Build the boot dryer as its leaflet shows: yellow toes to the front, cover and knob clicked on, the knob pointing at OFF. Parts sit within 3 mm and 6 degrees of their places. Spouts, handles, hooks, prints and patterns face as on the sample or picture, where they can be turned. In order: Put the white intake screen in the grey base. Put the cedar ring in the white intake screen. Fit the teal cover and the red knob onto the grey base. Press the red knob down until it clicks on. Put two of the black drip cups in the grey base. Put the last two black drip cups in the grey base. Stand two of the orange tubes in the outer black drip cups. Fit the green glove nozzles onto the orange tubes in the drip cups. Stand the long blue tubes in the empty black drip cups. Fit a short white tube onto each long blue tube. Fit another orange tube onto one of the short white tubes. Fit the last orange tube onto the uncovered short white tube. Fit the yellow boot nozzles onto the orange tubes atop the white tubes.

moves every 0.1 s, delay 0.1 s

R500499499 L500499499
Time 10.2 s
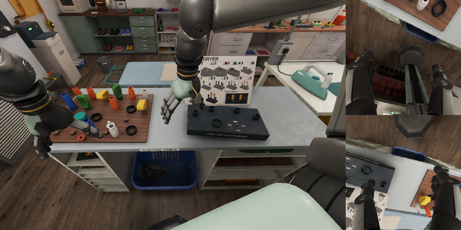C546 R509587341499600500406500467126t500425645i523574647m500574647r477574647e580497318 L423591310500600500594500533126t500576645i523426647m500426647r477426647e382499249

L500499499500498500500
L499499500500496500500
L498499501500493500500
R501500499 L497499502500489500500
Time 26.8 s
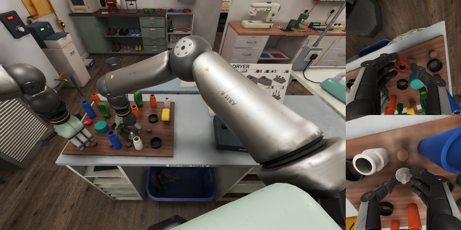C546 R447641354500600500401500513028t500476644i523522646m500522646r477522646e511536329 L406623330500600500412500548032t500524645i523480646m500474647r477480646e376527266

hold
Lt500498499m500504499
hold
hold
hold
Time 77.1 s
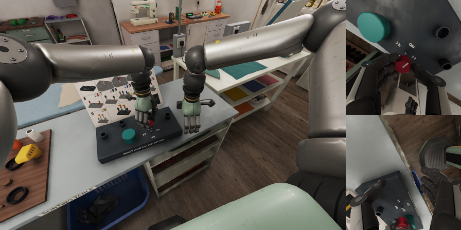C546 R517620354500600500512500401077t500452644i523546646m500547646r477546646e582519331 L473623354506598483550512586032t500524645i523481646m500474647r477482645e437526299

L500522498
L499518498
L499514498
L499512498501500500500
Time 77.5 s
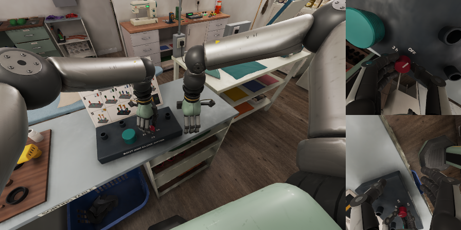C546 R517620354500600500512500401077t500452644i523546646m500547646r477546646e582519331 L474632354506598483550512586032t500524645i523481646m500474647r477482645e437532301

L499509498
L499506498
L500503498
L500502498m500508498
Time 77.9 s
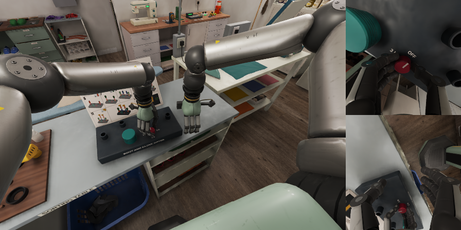C546 R517620354500600500512500401077t500452644i523546646m500547646r477546646e582519331 L474634354506598484550511586032t500524645i523481646m500474647r477482645e437533301

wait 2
L499501498t500494498m500510498
Li500501500
Lt500494498
Lt500493498m500511497r500501500
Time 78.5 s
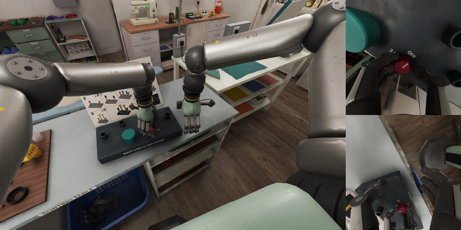C546 R517620354500600500512500401077t500452644i523546646m500547646r477546646e582519331 L474634354506598484550511586032t500523645i523483646m500474647r477483645e437534301

Lt500492498i500501500m500512497
Lr500502500
Lt500494499m500509498r500501500
L499500498t500498500m500503500r500499500
Lt500501500i500499500m500499500
Lr500498500
Lt500501500i500498500m500499500r500498500
Lt500501500i500498500m500499500r500498500
Lt500503500i500496500m500497500r500496500
Lt500508500i500490501m500494500r500491501
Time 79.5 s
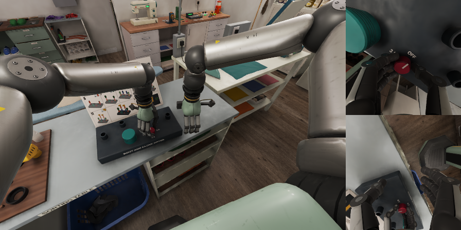C546 R517620354500600500512500401077t500452644i523546646m500547646r477546646e582519331 L474635354506598483550511586036t500526645i523481646m500472647r477481645e437534301

Lt500510500i500488501r500489501
Lt500507500m500497500r500490501
Lt500505500m500500499
Lt500503500m500501499
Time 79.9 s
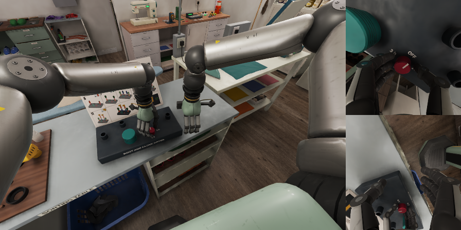C546 R517620354500600500512500401077t500452644i523546646m500547646r477546646e582519331 L474635354506598484550511586049t500533645i523470647m500467647r477470647e437534301

Lt500503500
Li500499500
hold
Lt500501500
L499499498
L499496498501500500500
L500492498502500501500t500499500
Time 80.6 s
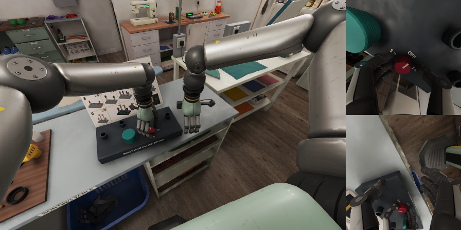C546 R517620354500600500512500401077t500452644i523546646m500547646r477546646e582519331 L473634354506598484550511586050t500536645i523468647m500468647r477468647e436533301

L499490497506500502500t500498500
L499489496509500503500
L499489496510499503500
L499491497508499503500
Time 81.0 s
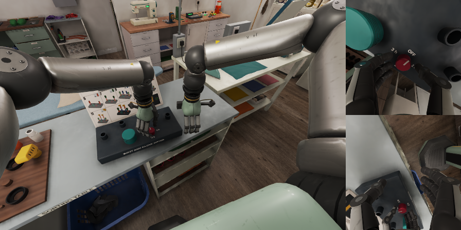C546 R517620354500600500512500401077t500452644i523546646m500547646r477546646e582519331 L473630353503600493550505587049t500535645i523468647m500468647r477468647e431528299

L499495498505500502500
hold
L500499499501500501500
hold
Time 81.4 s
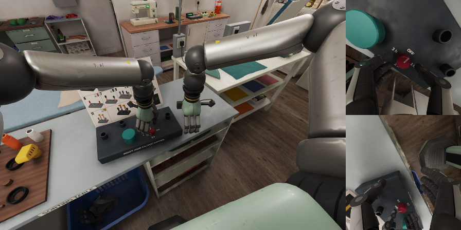C546 R517620354500600500512500401077t500452644i523546646m500547646r477546646e582519331 L473629353500600500549500587048t500534645i523468647m500468647r477468647e430526298

hold
hold
hold
Lt500496500i500504500m500503500r500504500
Lt500493500i500507500m500507500r500507500
